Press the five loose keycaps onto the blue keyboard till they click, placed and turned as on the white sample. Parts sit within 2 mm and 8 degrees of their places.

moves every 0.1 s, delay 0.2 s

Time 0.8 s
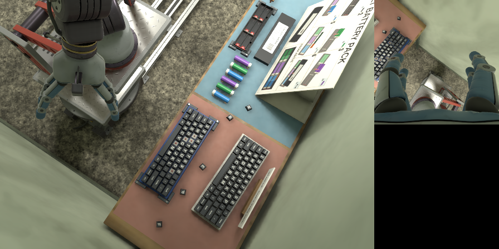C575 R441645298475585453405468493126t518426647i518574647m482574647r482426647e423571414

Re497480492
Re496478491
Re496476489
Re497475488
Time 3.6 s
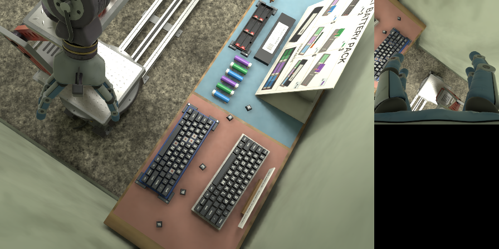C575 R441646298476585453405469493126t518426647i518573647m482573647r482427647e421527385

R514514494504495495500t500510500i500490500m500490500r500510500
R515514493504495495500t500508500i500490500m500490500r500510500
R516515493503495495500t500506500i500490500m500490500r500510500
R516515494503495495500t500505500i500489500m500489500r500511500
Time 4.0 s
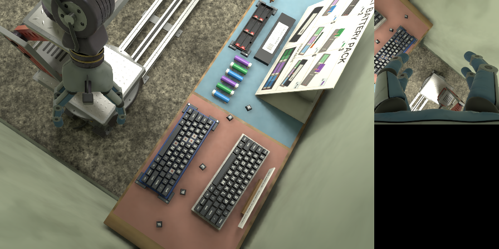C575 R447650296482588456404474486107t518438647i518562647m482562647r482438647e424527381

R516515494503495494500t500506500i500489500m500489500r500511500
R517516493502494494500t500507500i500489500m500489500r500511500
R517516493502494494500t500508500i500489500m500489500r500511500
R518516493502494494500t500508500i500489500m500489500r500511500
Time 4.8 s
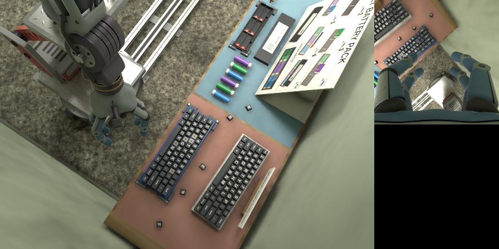C575 R462664291504592462405491469063t518456647i518536647m482536647r482464647e432531365

R520518493499494494500t500510500i500494500m500494500r500506500
R519517493500494495500t500511499i500494499m500494499r500506499
R515514495500495496500t500511499
R510509497500497497500t500502499i500498499m500498499r500502499
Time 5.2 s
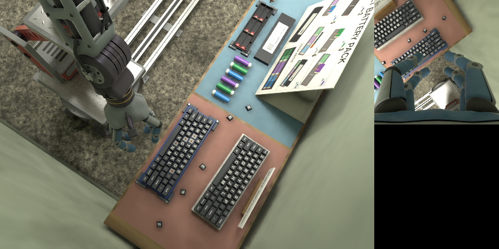C575 R471672288515592463408499461039t518467647i518523647m482523647r482477647e437535356

R508507498500498497500t500507498i500487496m500487496r500513496
R507507498499498498500t500501500i500499500m500499500r500501500
R507507497499498498500t500503501
R512510496498497497500t500502501i500505502m500505502r500495502
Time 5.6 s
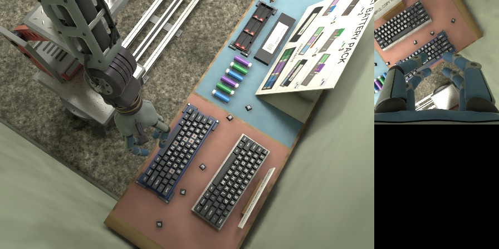C575 R477677286521591464410504456025t518476646i518518645m482518645r482482645e441538350

R517516494497496496500t500503499i500496499m500496499r500504499
R519518493496495496500t500513495i500480492m500480492r500520492
R520519494497495496500t500501501i500501501m500501501r500499501
R520518494497495496500
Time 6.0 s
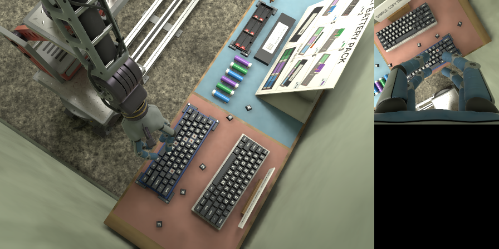C575 R482681284527589463413507452021t518480646i518517646m482517646r482483646e444541344

R520518493496495496500i500512504
R520518494495495496500m500505501r500495501
R520519494495495496500
R521519494495495497500
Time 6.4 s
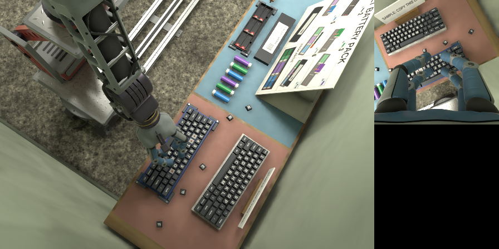C575 R491689281535585461417509445019t518482647i518517646m482517647r482483647e451548336

R521519494495495498500
R520518494494495498500
R519517494494495498500
R518517495494496498500
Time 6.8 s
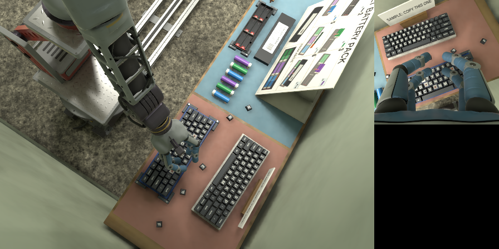C575 R500697278541581458422508438021t518481647i518519647m482519647r482481647e459557330

R518516495494496498500
R518516495493496498500
R517517495493497499500
R512518497495498499500
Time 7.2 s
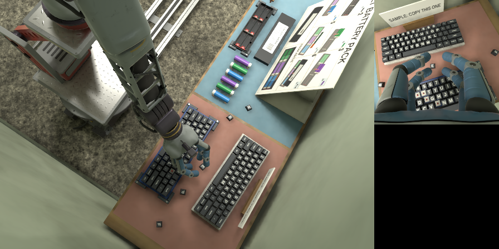C575 R509705276546576454426504433021t518481647i518519647m482519647r482481647e466566325

R508517498497498499500
R504514499498499500500
R502510500
R500505500
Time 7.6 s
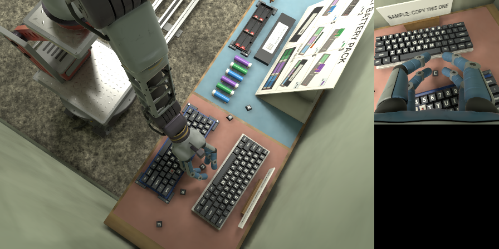C575 R515712274549571450429500430021t518481647i518519647m482519647r482481647e472575321

R500503500
hold
hold
hold
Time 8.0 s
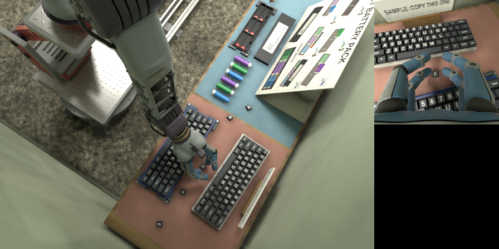C575 R515715274549571450429499430021t518481647i518519647m482519647r482481647e474578320

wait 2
R500505501
R500509503
R500510502500501500500
R500509501
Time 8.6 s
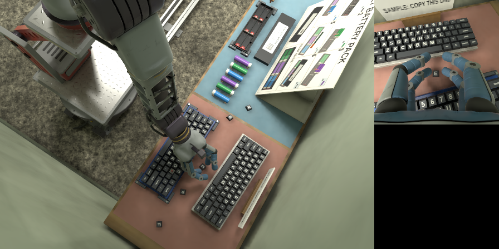C575 R515717275549571450429499430021t518481647i518519647m482519647r482481647e474578320

R500509500
R500506500t500503500i500498500m500498500r500502500
Rt500506500i500495500m500495500r500505500
Rt500506500i500495500
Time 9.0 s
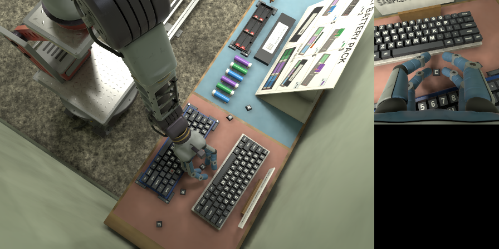C575 R515720275549571449428499430021t518481647i518519647m482519647r482481647e476582319

Rt500506500i500495500m500495500r500505500
Rt500506500i500495500m500495500r500506500
Rt500506500i500495500m500495500r500506500
Rt500506500i500495500m500499500r500501500
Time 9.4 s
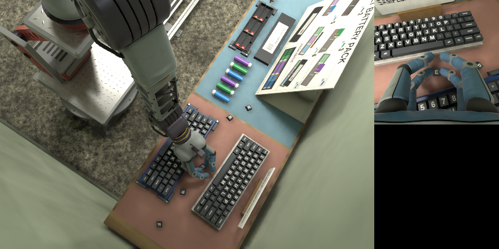C575 R515720275549571449428499430008t518489647i518514647m482514647r482485647e476582318

Ri500495500m500500499r500500499
Ri500495500
Rt500503498i500497498m500494498r500506498
Rt500503498i500498498m500494499
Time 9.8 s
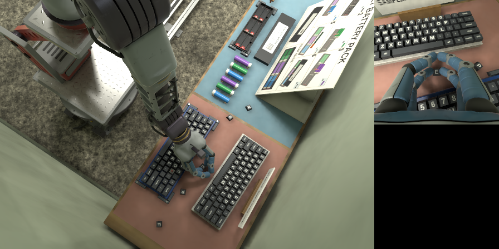C575 R515720275549571449428499430000t518495648i518508647m482514647r482485647e476582319

R500497500
R500488500
R500479502500499500500
R499473505
R497476511500497500500
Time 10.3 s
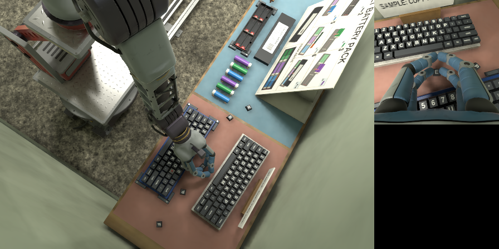C575 R515717275549571449428499430000t518496646i518509646m482513647r482486647e475580319

R494486522500493500500
R491495530500491500500
R489500536500489500500
R490502536500489500500
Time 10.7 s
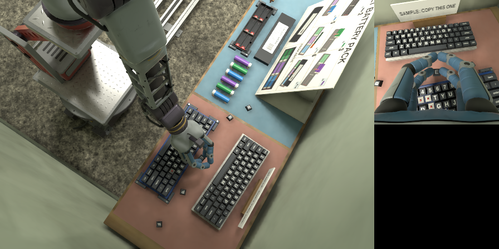C575 R513709282552571453434499425000t518496646i518509646m482513648r482486647e472571324

R491504531500491500500
R494505523500493500500
R497505513
R498504505500498500500
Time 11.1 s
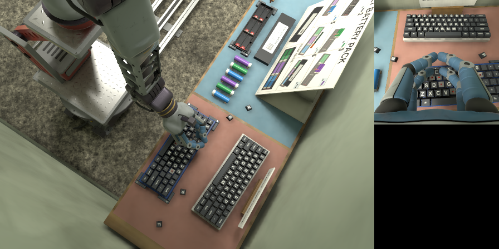C575 R509710298559571461446499416000t518496646i518509646m482513648r482486647e472571324

hold
R500501500
hold
hold
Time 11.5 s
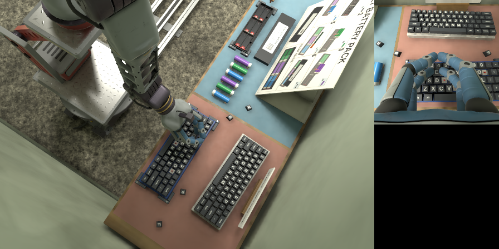C575 R508711299560571462447499415000t518496646i518509646m482513648r482486647e472572323

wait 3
R501503501500502500500
R501505502500503500500
R501505502500502500500
R500503501
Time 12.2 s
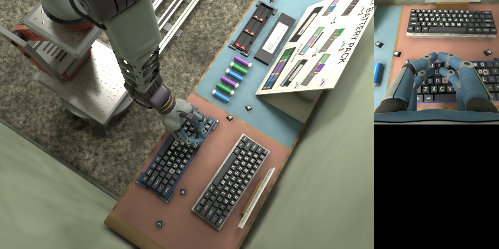C575 R509712299559571461446499416000t518496646i518509646m482513648r482486647e473572323

R501502500
hold
R500501500t500498500i500500499m500497499r500503499
Rt500492500i500504500m500501499r500500499
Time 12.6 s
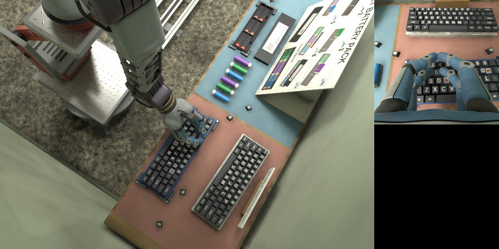C575 R509713300558571461445499417000t518496646i518509646m482513648r482486647e474574323

Rt500489500i500507500m500503499r500498500
Rt500491500m500503499r500497500
hold
Rr500497500
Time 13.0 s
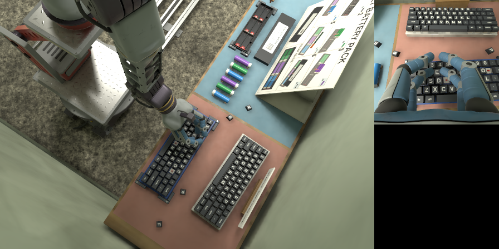C575 R509713300558571461445499417011t518487646i518513646m482515647r482486646e474574323

Rr500497500
R500500500
R499498501r500497501
R498496501r500498501
R499496501r500500501
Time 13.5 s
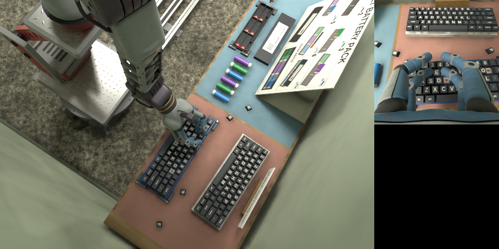C575 R509713300558571461445499417016t518484646i518516646m482516647r482484646e474574323

R500498500r500501500
Rr500502500
hold
hold
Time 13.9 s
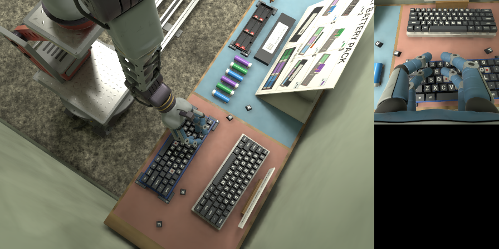C575 R508712300558571461445499417016t518484646i518516646m482516647r482483647e474573324

Rt500503500i500497500m500497500r500504500
R501501500t500505500i500496500m500495500r500506500
Ri500496500m500495500
Rt500505500i500496500m500495500r500506499
Rt500505500i500496500m500495500r500506499
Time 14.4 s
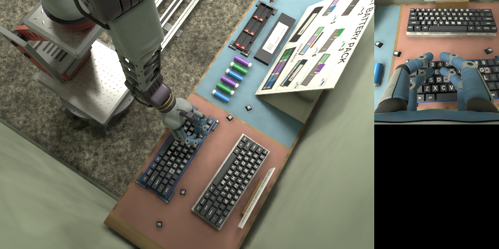C575 R509712300558571461445499417010t518488646i518513646m482513647r482487647e474573324

Rt500505500i500496500m500495500r500505500
R500501500t500505500i500495500m500495500r500504500
Ri500495500m500496500r500503500
R500503500t500501499i500498499m500497499
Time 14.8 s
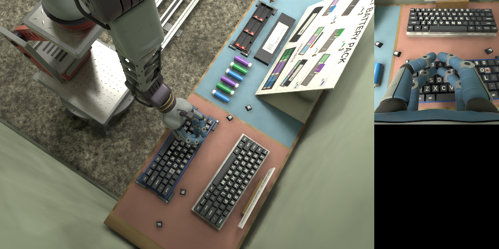C575 R509712300558571461445499417000t518493647i518509646m482508647r482493647e474573324

R500505500t500504498i500494497m500493497r500507497
R500506500t500505498m500493497
R499507501r500507497
hold
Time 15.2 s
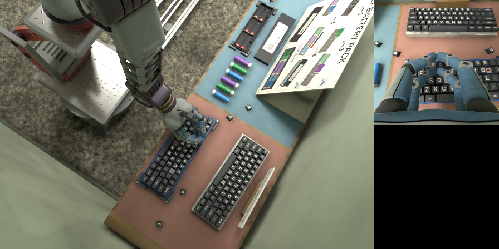C575 R509713300559571460445499417000t518495646i518507646m482507647r482494647e474574323

hold
hold
R499501501t500503498i500495498
R499495500
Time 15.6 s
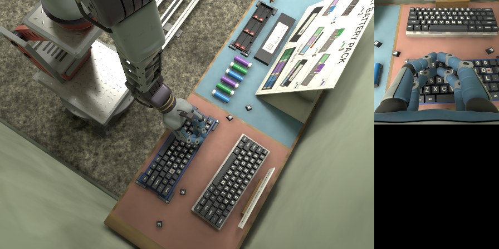C575 R509713300559570460445499417000t518495647i518507646m482506647r482494647e475575323

R498490494501499501500t500499499i500499499m500499499r500501499
R498488486502497502500t500491500i500507500m500507499r500493500
R497492474503494504500t500487501i500512501m500512500r500487500
R495497463504491506500t500488500m500512500r500488500
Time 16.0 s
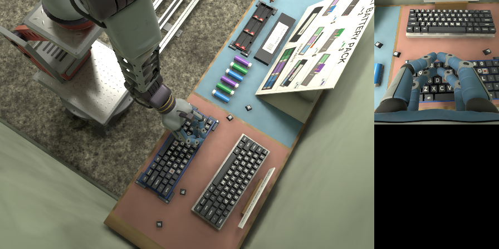C575 R508711298558572462446499416000t518494646i518508646m482507647r482494647e473572324

R492499456504489508500t500494500i500507500
R492499454504489508500i500502500m500503500r500497500
R493499456504490508500
R493500461503491508500
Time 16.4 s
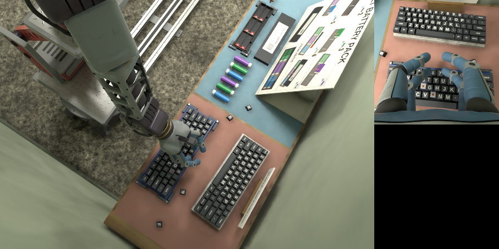C575 R506709283556579474458500409022t518481646i518519647m482519646r482482646e462568319

R494500465502491507500
R495500468501492506500
R496501471501493505500
R496504475501494505500
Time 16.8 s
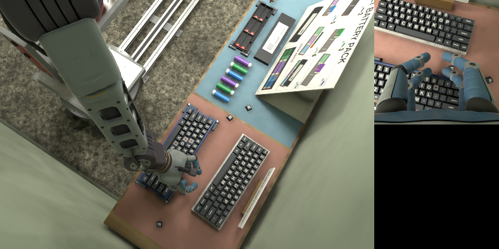C575 R503710266550585485471500404022t518481647i518519647m482519646r482481646e455571314

R497510481501495504500
R498515488501497503500
R499515495
R500511499
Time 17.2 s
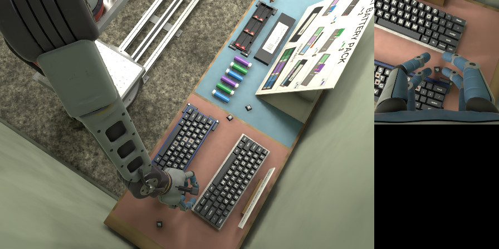C575 R501713256545589490479500402022t518481647i518519647m482519646r482481646e454576309

R500506500
hold
R500501501
hold
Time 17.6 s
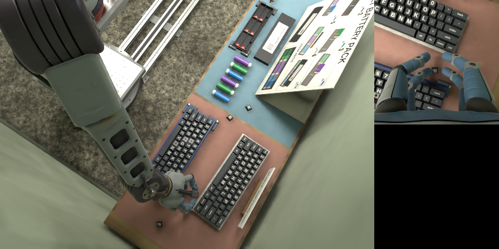C575 R501717256544589491479500402022t518481647i518519647m482519646r482481646e455580307

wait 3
R501503502500498500500
R501506504
R500508503
R500508502500499500500
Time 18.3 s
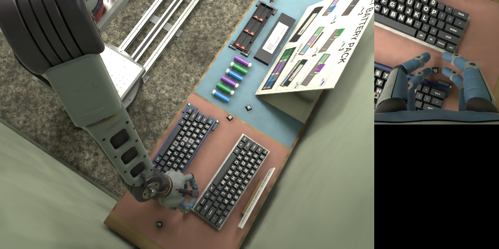C575 R501718256544589491481500402022t518481647i518519647m482519646r482481646e455581307

R500508500
R500506500t500502500i500497500m500499500r500501500
Rt500505500i500494500m500495500r500505500
Rr500504500
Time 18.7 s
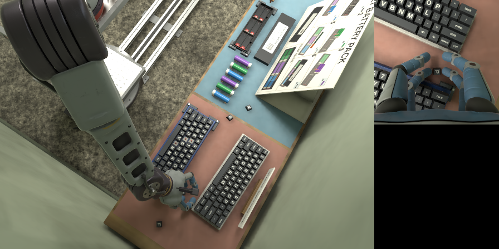C575 R501721257544589492482500402022t518481647i518519647m482519646r482481646e456583305

Rt500505500i500494499m500495500r500504500
Rt500505500i500494500m500495500r500505500
Rt500505500i500495500m500495500
Rt500505500i500495500m500495500r500505500
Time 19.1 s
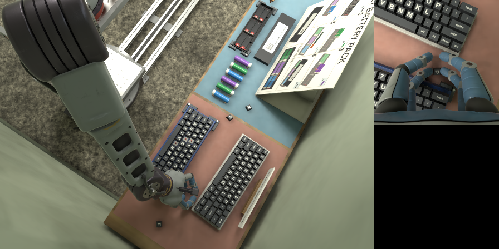C575 R501721257544589492482500402011t518486646i518513647m482515647r482484646e456583305

Rt500505500i500494500m500500499r500499500
Rt500505500m500500499
R500500500t500501500i500498499m500495499r500504499
R500493500t500500499i500498498m500495499
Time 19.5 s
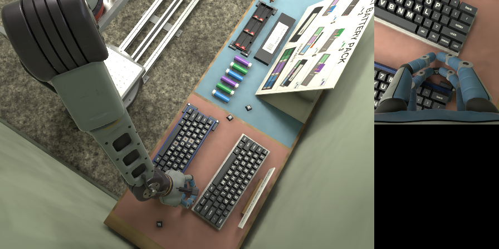C575 R501721257544589492482500402000t518492647i518507647m482512647r482485647e456583305

R500483500t500501499i500497498m500494499r500506499
R500475501500499500500t500502499
R500473501500497500500i500497499
R498481504500492500500
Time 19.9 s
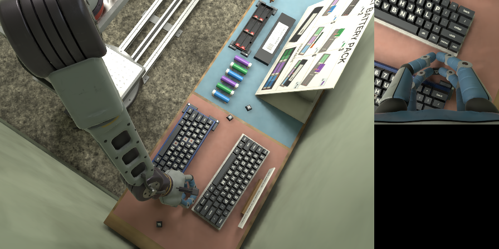C575 R501718257544589492482500402000t518492647i518506647m482511647r482485647e455581307

R496492507500487500500
R496498508500484500500
R496499509500482500500
R496500509500482500500
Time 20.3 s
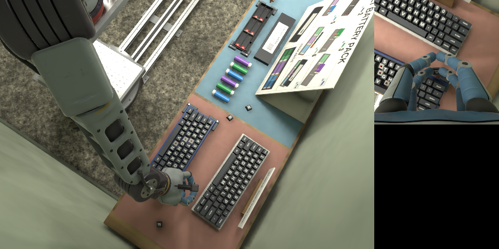C575 R500710259545589497493500400000t518493647i518506647m482511647r482485647e453575309

R495500509500482500500
R495500509500482501500
R495500509500482501500
R496501509501482500500
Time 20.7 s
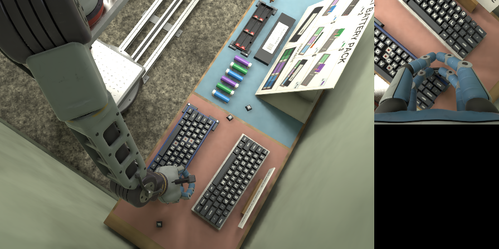C575 R498710264544589510524499403000t518493647i518506647m482511647r482485647e451576308

R495501509501482500500
R495500510500482500500
R495500510500482500500
R495500509500482500500
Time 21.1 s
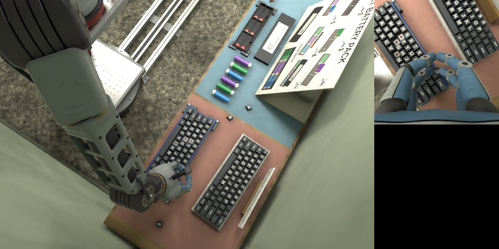C575 R496710268540589521546500411000t518493647i518506647m482511647r482485647e451577307

R495501509500482501500
R495500509500482501500
R495501508501482500500
R495503507501485500500
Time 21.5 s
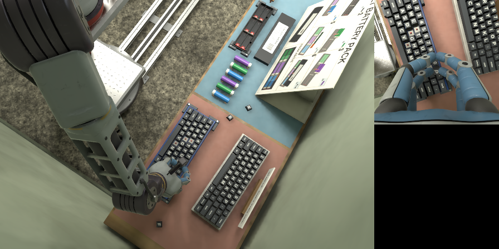C575 R493710272533589530568500427000t518493647i518506647m482511647r482485647e452579307

R496506506500488500500
R498505504500492500500
R499504502
R500502501500499501500
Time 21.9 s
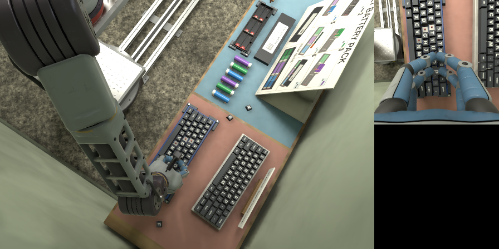C575 R491711276525589538583500445000t518493647i518506647m482511647r482485647e453581306

hold
hold
R500501500
hold
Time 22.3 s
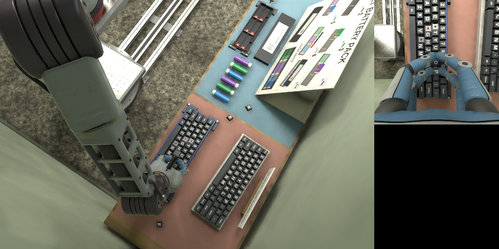C575 R491712276523589538585501448000t518493647i518506647m482511647r482485647e454581306

hold
hold
R500502501500502500500
R500504502500503500500
R500505501
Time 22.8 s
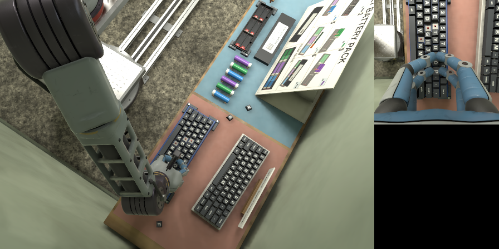C575 R491712276523589538585501447000t518493647i518506647m482511647r482485647e454582306

R500504500
R500503500
hold
Rt500499499i500500499m500497498r500503499
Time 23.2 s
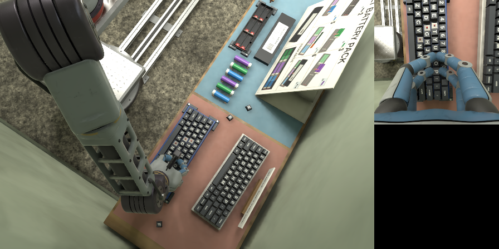C575 R491714277524589538584501445000t518493647i518506647m482511647r482485647e454582305

Rt500494500i500506500m500501499r500500499
Rt500492500i500510500m500504499r500498500
Rt500493500m500504499r500497500
Rt500496500
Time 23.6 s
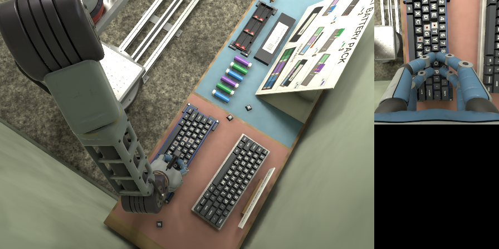C575 R491714277524589538584501445001t518491646i518507646m482513647r482486646e454582305

R500500500r500497501
R499498501r500496501
R499496501
R499496500r500498500
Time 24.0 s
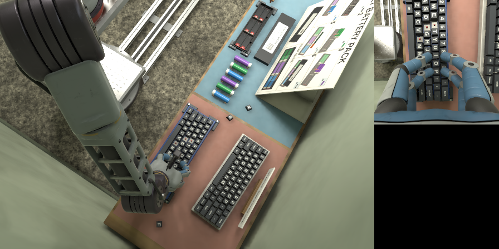C575 R491714277524589538584501445016t518484646i518516647m482516646r482486646e454583305

R500498500r500501500
R500499500
hold
hold
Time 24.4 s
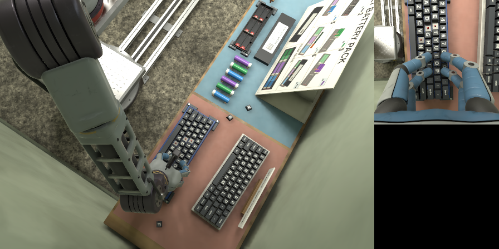C575 R490713277524589538584501445016t518484646i518516647m482517646r482483647e454581306

Rt500503500i500496500m500498500r500503500
R501501500t500505500i500495500m500496500r500505500
Ri500495500r500505500
R500502500t500505500i500495500m500496500r500505500
Rt500504500i500495500m500496500r500505500
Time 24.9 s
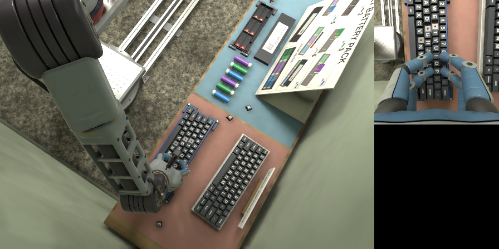C575 R491713277524589538584501445009t518487646i518513647m482514646r482487647e454582306

Rt500504500i500495500m500496500r500505500
Rt500505500i500495500m500496500r500505500
R500501500m500496500r500504500
R500503500m500496501
